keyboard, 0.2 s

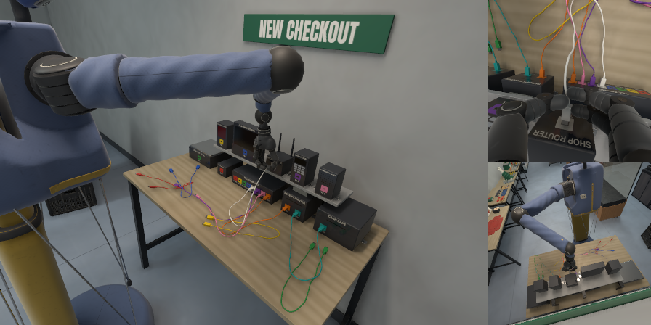R 146 580 1106, 15 99 -5, -74 14 66, 0, tips 0 -13 159, 15 4 160, -15 13 161. Base. Camera 787, 3 45 89, 100 -6 0

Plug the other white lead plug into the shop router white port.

> d2 r1 w3 thumb 0 5 -3 index 0 -4 -2 middle 0 -4 -2
